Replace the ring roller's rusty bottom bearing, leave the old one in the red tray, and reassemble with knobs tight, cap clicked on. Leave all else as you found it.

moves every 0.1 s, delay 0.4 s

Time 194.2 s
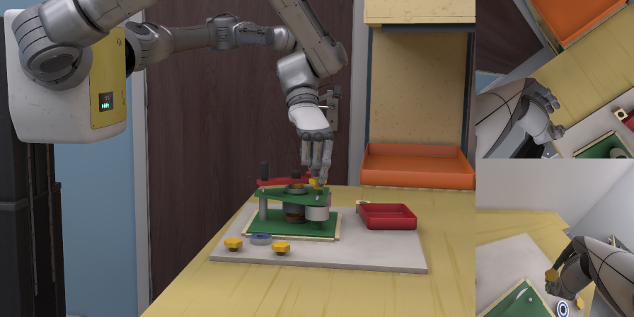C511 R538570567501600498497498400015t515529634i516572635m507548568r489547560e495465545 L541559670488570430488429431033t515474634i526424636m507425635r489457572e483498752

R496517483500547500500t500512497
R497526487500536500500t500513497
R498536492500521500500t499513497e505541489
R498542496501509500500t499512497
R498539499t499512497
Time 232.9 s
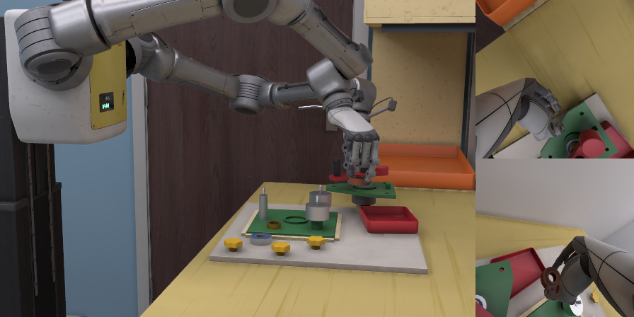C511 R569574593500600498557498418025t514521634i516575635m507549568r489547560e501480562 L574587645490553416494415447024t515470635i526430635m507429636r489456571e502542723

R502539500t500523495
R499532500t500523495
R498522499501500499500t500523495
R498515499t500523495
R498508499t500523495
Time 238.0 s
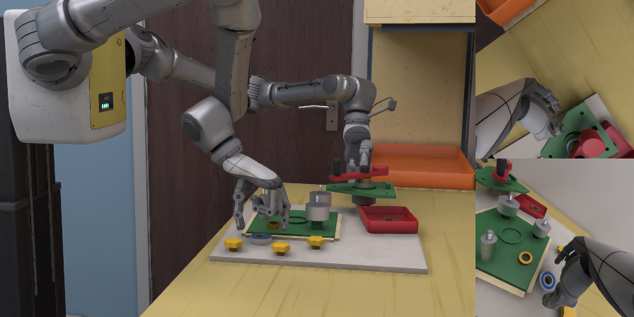C511 R511593565502600500597498475045t512509634i516593635m507547580r489543571e492472524 L574587645490553416494415447024t515470635i526430635m507429636r489456571e502542723

R498511498i500495500
R498506499t500502500i500495500
Rt500502500i500495500
Ri500495500
Rt500502500i500495500
Rt500502500i500494500
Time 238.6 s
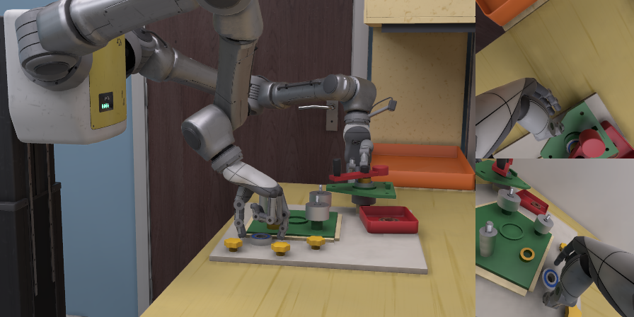C511 R511598565502600500597498475040t512511634i516587635m507547580r489543571e493477524 L574587645490553416494415447024t515470635i526430635m507429636r489456571e502542723

Rt500503500i500494500
Rt500503500i500494500
Rt501504500i500497500
Rt501504500i500500499
Rt501505500i500501500
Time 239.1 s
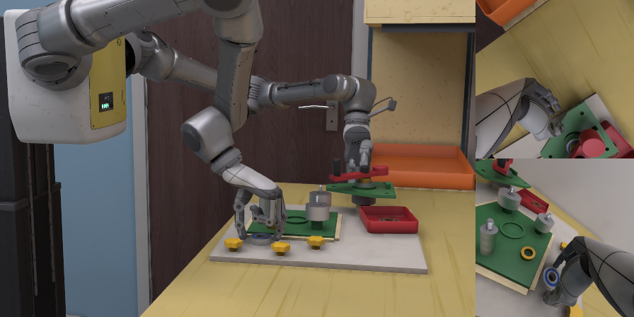C511 R511598565502600500597498475033t513514634i516578636m507547580r489543571e494477524 L574587645490553416494415447024t515470635i526430635m507429636r489456571e502542723

Rt500501500i500499500
Rt500507499i501491499m500500499r500500499
R499495499t501515497i502483496m500500496r500500497e499494503
R499488500t502521496i503479494
R500480501500502500500t501520496m500500497r500500497
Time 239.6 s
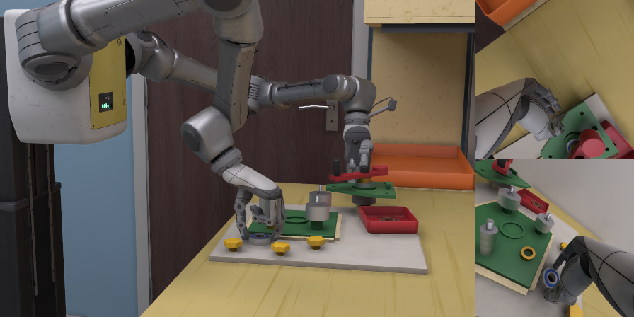C511 R511598565502600500597498475027t513519634i516577635m507547580r489543571e494477524 L574587645490553416494415447024t515470635i526430635m507429636r489456571e502542723

R501476504500506500500t502521495i503479494m500500497r500500497
R506479510500515499500t501521495m500500497r500500497
R511486516501524499500t501521496m500500497r500500497
R515491522501532500500t501521496m500500497r500501497
R517492525501536500500t501521496m500500497r500501497e515511533
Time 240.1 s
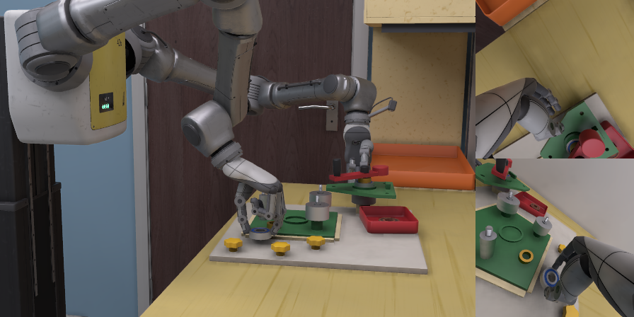C511 R511593565502600500596498473024t514520634i517574635m507547576r489543568e492471525 L574587645490553416494415447024t515470635i526430635m507429636r489456571e502542723

R517492526501538499500t502521496m500500497r500501497e514512533
R516491526501539499500t502521495m500500497r500501498
R516491526501538499500t502521495m500501497
R516491526501538499500t502521496r500502499
R516492524501537498500t502521496
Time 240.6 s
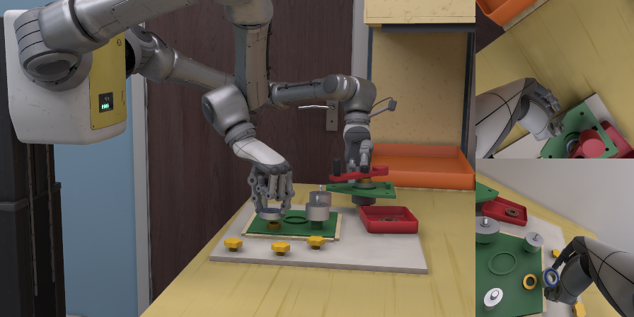C511 R517587574503600500575498434024t514520634i517574635m507547571r489544563e496472536 L574587645490553416494415447024t515470635i526430635m507429636r489456571e502542723

R515493523501534498500t502521496
R511496518500527499500t502521496
R508501513500520499500t502521496
R504512506501511499500t502521496
R500521502t502521495i502480494
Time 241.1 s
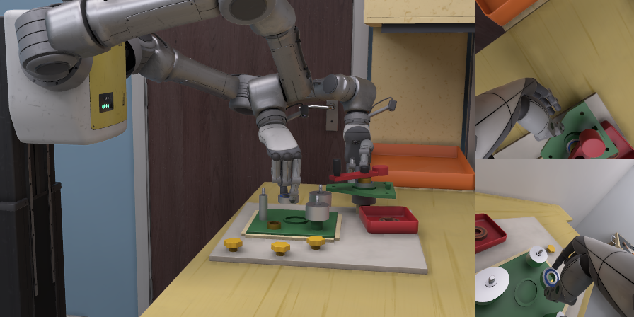C511 R527582589505600498509498400025t514520634i517574635m507548568r489547560e502482553 L574587645490553416494415447024t515470635i526430635m507429636r489456571e502542723

R499521499t502521495
R499515499500500500500t502521496
R499507499t502521496
Rt502521496
Rt502521496
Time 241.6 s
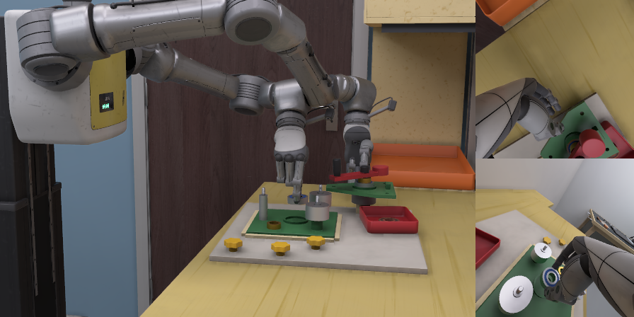C511 R530588595505600497484498401025t514520634i516574635m507548568r489547560e503491558 L574587645490553416494415447024t515470635i526430635m507429636r489456571e502542723

Rt502521496
R499499499500500499500t502521496
R498503498500500498500t502521496
R497507497t502521496
R497507498500500499500t502521496
R498505499t502521496
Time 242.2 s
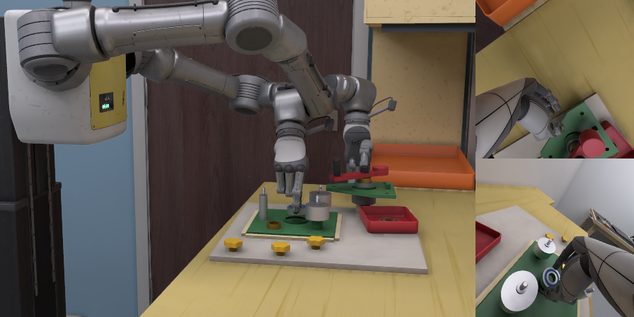C511 R530591595505600497484498401025t514520634i516574635m507548568r489547560e504493559 L574587645490553416494415447024t515470635i526430635m507429636r489456571e502542723

R499503499t502521496
R498502499t502521496
R497500500t502521496
R496500500t502521496
R496500500500500501500t502521496
